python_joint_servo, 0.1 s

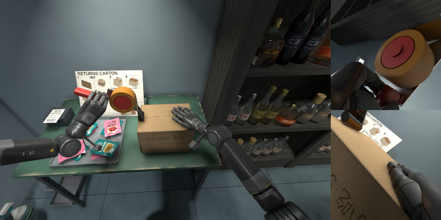R joints 23 22 -31 93 40 -38 -10, 547 -65 896, 37 28 -88, 71 53 47, 28, tips 51 105 75, 27 143 98, 4 153 103, -18 145 97, -40 123 85. L joints 81 64 -122 101 -87 -64 110, 547 293 1076, 100 7 -1, -6 75 -66, 13, tips 22 -35 122, 16 -65 126, 5 -60 125, -12 -56 120, -27 -56 108. Torso joints 369. Base. Head 2 43. Camera 74 5 1466, 72 3 -69, 4 -100 0
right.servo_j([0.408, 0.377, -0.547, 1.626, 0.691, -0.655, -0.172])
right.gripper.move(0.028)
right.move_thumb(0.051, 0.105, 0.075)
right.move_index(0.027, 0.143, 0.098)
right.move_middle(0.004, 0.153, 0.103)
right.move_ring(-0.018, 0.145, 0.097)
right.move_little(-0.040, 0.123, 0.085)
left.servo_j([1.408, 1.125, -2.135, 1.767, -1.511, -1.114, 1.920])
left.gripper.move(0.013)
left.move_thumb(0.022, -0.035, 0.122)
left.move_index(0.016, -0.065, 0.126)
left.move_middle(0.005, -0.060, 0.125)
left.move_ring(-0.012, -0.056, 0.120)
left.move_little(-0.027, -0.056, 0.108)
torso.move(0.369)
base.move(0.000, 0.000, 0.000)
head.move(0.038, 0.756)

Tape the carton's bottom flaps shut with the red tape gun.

right.servo_j([0.407, 0.376, -0.553, 1.614, 0.691, -0.656, -0.179])
right.gripper.move(0.023)
right.move_index(0.028, 0.137, 0.104)
right.move_middle(0.004, 0.154, 0.102)
right.move_ring(-0.018, 0.144, 0.098)
left.servo_j([1.464, 1.120, -2.151, 1.820, -1.470, -1.030, 1.801])
left.gripper.move(0.000)
left.move_thumb(0.018, -0.070, 0.102)
left.move_index(0.020, -0.039, 0.115)
left.move_middle(0.005, -0.049, 0.120)
left.move_ring(-0.012, -0.055, 0.119)
left.move_little(-0.028, -0.057, 0.108)
head.move(0.041, 0.757)
